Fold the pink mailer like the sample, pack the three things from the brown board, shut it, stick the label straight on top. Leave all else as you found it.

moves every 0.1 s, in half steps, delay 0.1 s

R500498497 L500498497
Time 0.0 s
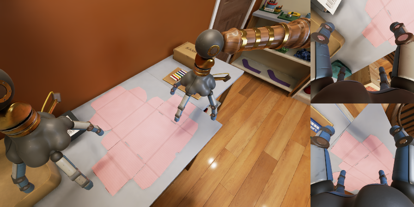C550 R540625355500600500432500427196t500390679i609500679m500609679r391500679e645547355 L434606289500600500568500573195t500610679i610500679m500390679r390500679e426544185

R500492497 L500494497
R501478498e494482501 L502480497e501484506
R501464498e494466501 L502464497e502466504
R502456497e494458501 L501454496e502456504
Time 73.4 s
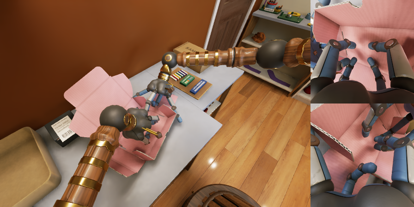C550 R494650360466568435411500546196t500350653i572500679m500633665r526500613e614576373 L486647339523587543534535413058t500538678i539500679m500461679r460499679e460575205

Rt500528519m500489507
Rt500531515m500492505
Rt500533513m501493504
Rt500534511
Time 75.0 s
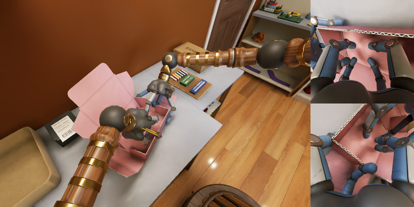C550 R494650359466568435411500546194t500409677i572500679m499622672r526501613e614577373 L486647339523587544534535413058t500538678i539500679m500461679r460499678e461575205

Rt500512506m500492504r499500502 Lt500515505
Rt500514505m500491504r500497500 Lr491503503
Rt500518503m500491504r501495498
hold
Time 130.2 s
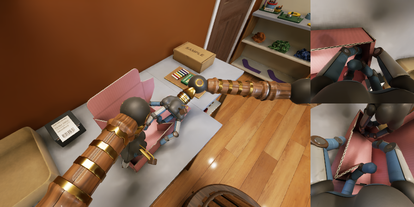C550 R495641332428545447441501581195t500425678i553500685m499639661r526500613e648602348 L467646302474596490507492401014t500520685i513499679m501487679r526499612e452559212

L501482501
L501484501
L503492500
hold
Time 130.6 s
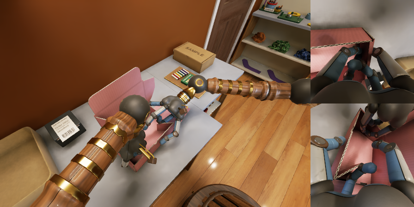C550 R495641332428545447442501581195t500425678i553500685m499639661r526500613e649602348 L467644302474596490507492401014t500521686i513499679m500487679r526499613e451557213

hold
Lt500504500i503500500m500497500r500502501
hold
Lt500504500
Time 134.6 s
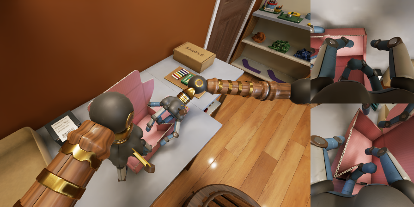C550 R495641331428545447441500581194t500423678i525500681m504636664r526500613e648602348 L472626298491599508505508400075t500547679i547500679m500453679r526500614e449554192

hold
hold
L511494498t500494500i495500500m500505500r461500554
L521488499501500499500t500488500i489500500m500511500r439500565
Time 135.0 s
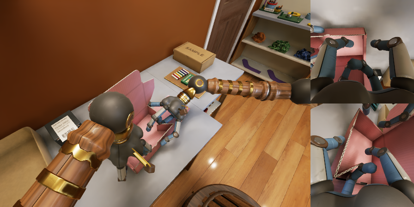C550 R495641331428545447441500581194t500423678i525500681m504636664r526500613e648602348 L472625298491599508505508400075t500547679i547500679m500453679r526500615e449554192

L527488505504500496500t500488500i489500500m500512500
L528492512507500490500t500497499i496500499m500505499r467500522
L530498524511502482500t500490495i485500493m500515493r502500499
L531504534515502475500t500499500i499500500m500501500r497500501
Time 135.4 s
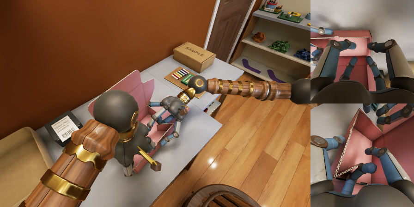C550 R495641331428545447441500581194t500423678i525500681m504636664r526500613e648602348 L478624300496599512505512401053t500537678i538500678m500464678r469500678e449556192

L531506540518502472500t500492498i491500497m500509497r506500497e520538490
L531508540520502471500t500490496i487500495m500514495r511500494e522540491
L528510539518502472500t500486494i481500492m500519491r517500491
L524516535515502475500t500507503i507500504m500492504r488500505
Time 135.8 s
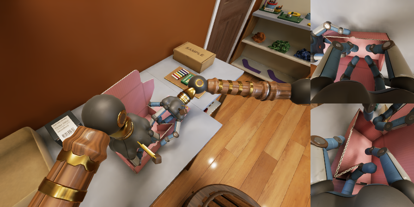C550 R495641331428545447441501581194t500423678i525500681m503636663r526500613e648602348 L485625309517596524508523403029t500525674i524500673m500477673r479500673e454564190

L514528530511500485500r478500509
R501498499 L503540527506500492500r473499510
L496550525r482499506
L492554521r489499503
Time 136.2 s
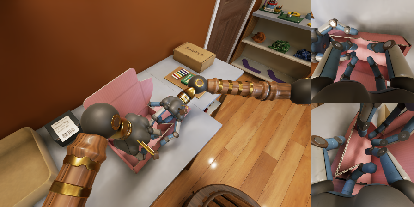C550 R495641331428545447441501581192t500424678i525500681m503636664r526500613e648602348 L488632316527591530510528405048t500535679i534500678m500467678r461500680e458572191

L492552518r499500500e509514519
L496550517r508500497e509512519
L505546514r510500497e512516516
L509536510
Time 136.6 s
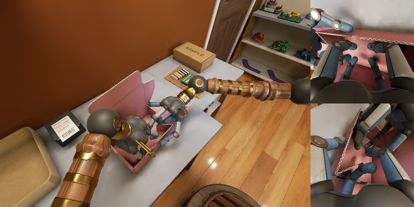C550 R495641331428546447441500581191t500424678i525500681m504635664r526500613e648602348 L486645321528591529510528404050t500535679i535500679m500466679r461500680e461576196

L507518505
L506508500
Lt500501501
hold
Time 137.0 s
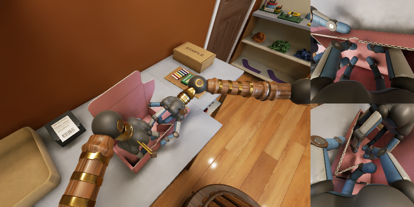C550 R496641331428545447441501581191t500424678i525500681m502635664r526500613e648602348 L487647322527592529510528404049t500534678i535500679m500466679r466499678e462577197

Rt500485500i507500500m500504497 Lt500502502r499501501
Rt500491501m500505496
Rt500491501i507500500m500506496 Lt500503502r499502501
Rt500494501i507500499m502505497
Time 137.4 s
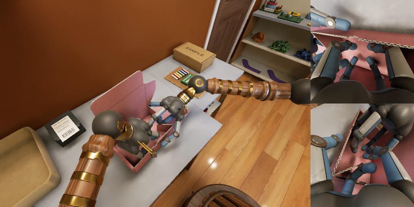C550 R495641331428545447441501581196t500415678i530500681m501638661r526500613e648602348 L487647322527592529510528404049t500534679i535500679m500466679r466500678e462577197

Rt500494501i507500499
Rt500494501i507500499m504501499 Lr498501501
Rt500494501i507500499m505497501 Lt500503501
Rt500494501i507500499m505496502
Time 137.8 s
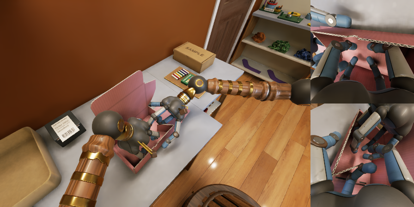C550 R495641331428545447441501581196t500408680i537500680m502642659r526500613e648602348 L487647322527592530510528405049t500534679i535500679m500466679r466500679e462577197

Rt500493500i507500499m504495502
Rt500492500i509500500m502496502 Lr497501501
Rt500492499i510500500m500498501
Rt500492498m498503498 Lt500503501
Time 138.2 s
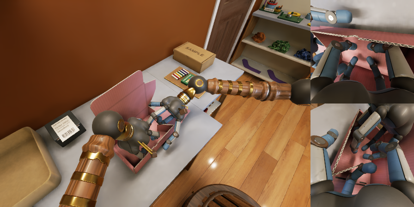C550 R495641331428545447441502581196t500399680i546500679m504636663r526500613e648602348 L487647322527592530510528405049t500534679i535500679m500466679r466500678e462577197

Rt500491498m496505497
Rt500492498m496505497 Lt500504502r497501502
R504498502t500494499m498505497 L504508499r496501502
R506500503t500493498m502505497 L504514499
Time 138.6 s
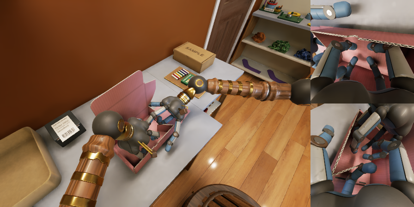C550 R495641331428545447441501581196t500388678i552500679m498639661r526500613e648602348 L487647322527592530510528405049t500534679i535500679m500466679r466500679e462577197

R505500506t500494498m506504497 L504518499
R509500510m509501499 L504520499
R522496524m509498501
R535490538m510496502e525486515 Lr495503502
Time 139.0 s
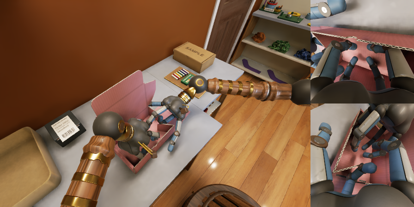C550 R497642333428544446441502581196t500382676i552500679m502642659r526500613e649602348 L487648322527592530510528404048t500533678i535500679m500466679r466498679e462578197

R547486552m506496502e533482518 L504516502t500507503
R554486559m498497501e535484514 Lr495504502
R559480568t500501501m493500500e538482514
R562474571t500502501m492502499e539478516 Lt500508503r495504502
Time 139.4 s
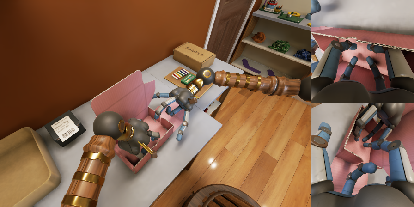C550 R508639345428545448441500581196t500382676i552500679m508637662r526500613e656599350 L487648322527592529510528404048t500533678i535500679m500466679r466499679e462578197

R564466572t500502502m494503499e537474517
R560462565m497502499e533476518 Lt500508504r494504502
R535476538t500501501 Lt500508504
R509492510 Lr494504502
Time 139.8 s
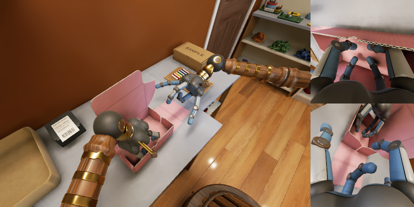C550 R521632360428546448441500581196t500383677i552500679m500640661r526500613e666594353 L487648322527592529510527404048t500533678i535500679m500466679r466499679e462578198

hold
Lt500509504
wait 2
Lt500510504r494505502
R499500499
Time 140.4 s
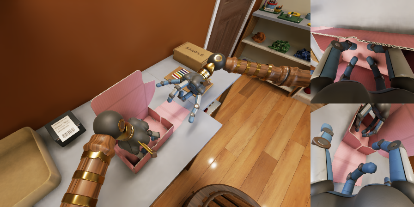C550 R521632360428545447441500581196t500384678i552500679m500640661r526500613e666594353 L487648322527592529509527404049t500534678i535500679m500466679r466500679e462578198

Lt500510505r493505502
Lt500510505
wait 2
R501486507510492491500t500512501i506500500m500464518r467500545 L504518499t500511504
R502472514519486480500t500517501m500459518r417500566 Lr494503502
R502464517521484475500t500517500i505500500m500462514
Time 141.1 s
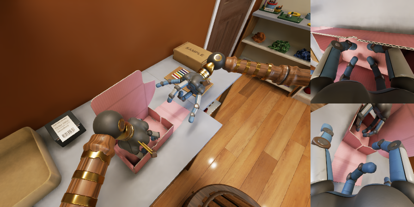C550 R521631361431549447439499579196t500387678i553500679m500634664r523500621e666592356 L487648322527592529509527404049t500534679i535500679m500466679r465501679e462577198

R502466517521486475500t500515500m500478505
R501468516524484476500t500515500m500485501e466418575 Lt500512504
R501472513524486476500t500517500m500487500e460418569 Lr494502502
R502488514524488476500t500517500m500488500r497500500e459428556 Lr494502502
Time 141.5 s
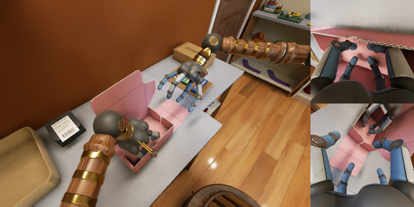C550 R522624365448569450430499571165t500409679i558500679m500594679r445500679e660575374 L487648322527592529510527404049t500534679i535500679m500466679r465501679e462577198

R505506512524492476500t500516500m500488500e460440545 Lr494501503
R505524509525496477500t500513500m500487500
R507540507526498476500t500512500m500488500
R507548507526498476500t500512500m500488500
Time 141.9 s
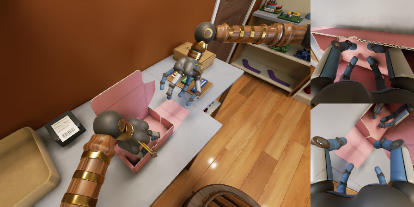C550 R524626368465585461426500567130t500429679i558500679m500579679r442500679e652561384 L487648322527592529510527404049t500534678i535500679m500466679r465501679e462577198

R507548507525500477500t500505500m500488500 Lt500511504r494500503
R504530504518500487500t500505500m500488500
Rt500502500i498500500m500499500r502500500
Rt500508498i491500498m500495499r509500498
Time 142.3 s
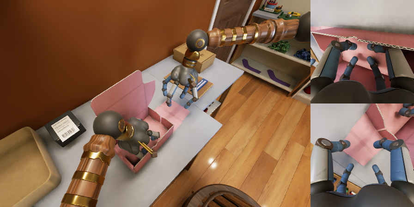C550 R525636371479595477425500566104t500440679i558500679m500563679r442500679e644556387 L487648322526592529510528404049t500534678i535500679m500466679r465501679e462577198

Rt500502500i500499500m500498500r500499500 Lr494499503
R501504499i502500500m500495500r498500500
R500532497m500496501e492510497
R499560496t500499500e489522491
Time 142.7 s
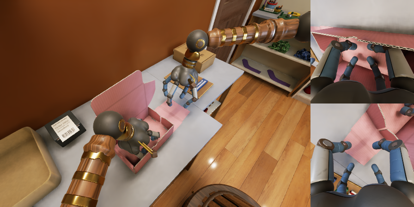C550 R526636370479595477425500566098t500443679i555500679m500561678r445500679e644556387 L487648322526592529510528404049t500534678i535500679m500466679r465501679e462577197

R497556494 Lt500510504
R497536497 Lr494499503
R499518496
Lr494498503
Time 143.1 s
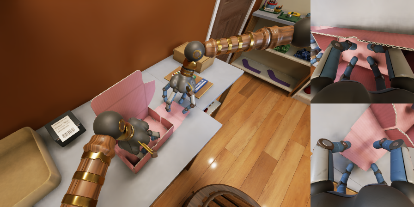C550 R525647370479595477425500566097t500442679i557500679m500558679r443500679e642561385 L487648322526592529510528404049t500534678i535500679m500466679r465501679e462578197

Rr498500501
hold
Rr497499501 Lr493499503
R496502493
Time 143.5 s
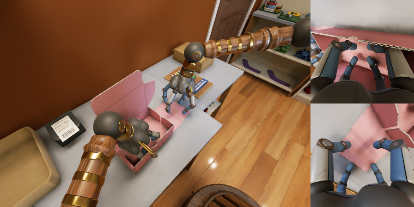C550 R525647370480595478425500566097t500442679i557500679m500558679r444500678e642561385 L487648322526592529510528404049t500534678i535500679m500466679r466500679e462578197

R492502488r496500502
R491502487r497500502
R491502487r497500502
R492504488
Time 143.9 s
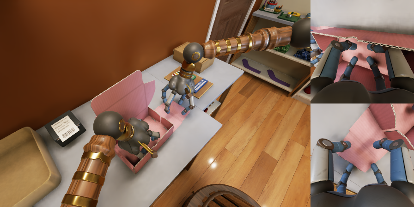C550 R524647368480595478425499566097t500442679i557500679m500558679r442500679e641561385 L487648322526592529510528404049t500534678i535500679m500466679r466500679e462578197

R496504493
Rr500500501
Rr501500501
hold
R496506493r502500501
Lt500511504
R496506493r503501501
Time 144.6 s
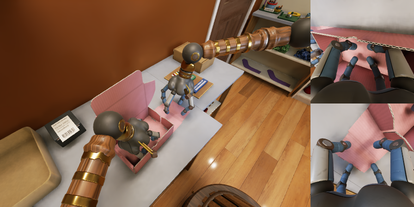C550 R523647368480596479425499566097t500442679i557500679m500558679r440499679e639561385 L487648322526592529510528404049t500534678i535500679m500466679r466500679e462578198

R496506493r504501501 Lr492499502
Rr505501501
hold
R497504494493500504500r506501500 Lr492499503
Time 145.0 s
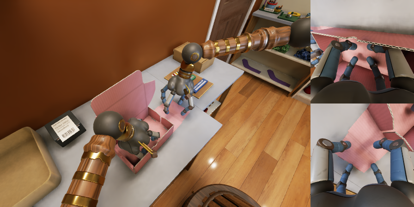C550 R523647368481596479425499566097t500442679i557500679m500558679r439499679e639561385 L487648322526592529510527404048t500533678i535500679m500466679r465500678e462578198

R502494496482500513500r507501500
R506482500472500523500r507501500 Lr492500503
R508476506471500527500r508501500e558536474
R507472507469500528500r510500499e552536471
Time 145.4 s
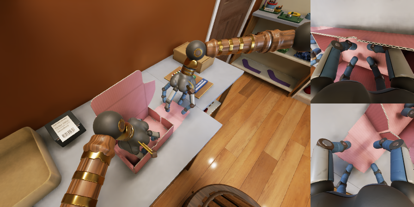C550 R524644368472590468425501566097t500442679i557500679m500558679r437501680e645564383 L487648322527592529510527404048t500533678i535500679m500466679r465500678e462578198

R507470505469500528500r511500498e544540468
R506470503471500527500r513500498
R500470497476500522500r515500497
R492472491484500515500r516500497 Lt500511505r492500504
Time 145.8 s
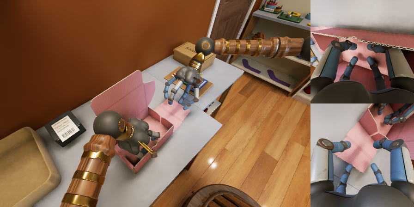C550 R526638370456576451426500567097t500442679i557500679m500558679r436500680e655571377 L487648322527592529510527404049t500534678i535500679m500466679r465500678e462577198

R488474484r517500497
R484478477r518500497 Lt500511505r492499504
R481480474
R479482471r516501498 Lt500511504r492499503
